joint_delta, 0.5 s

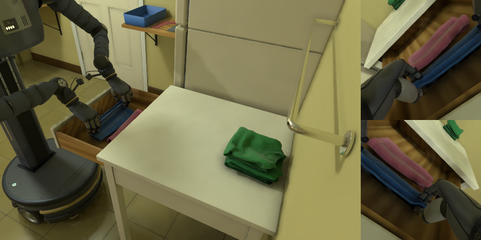R joints 42 28 -91 110 2 -81 89, 422 -39 719, 4 0 -100, 100 3 4, 5, tips 16 38 123, 21 58 125, 4 59 125, -12 54 122, -27 56 109. L joints 15 45 -55 115 5 -59 55, 437 166 717, 4 0 -100, -98 18 -4, 4, tips 16 -39 123, 20 -58 125, 4 -58 124, -12 -53 122, -27 -56 109. Torso joints 684. Base. Camera 1050 -684 1422, -27 74 -61, 93 36 4

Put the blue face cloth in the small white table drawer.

R507495520484582506467495t501511496i499493497m500497499r500500500l500500500 L533488492481582454463496t500490496i500508497m500502499r500500500l500499500 B500500500
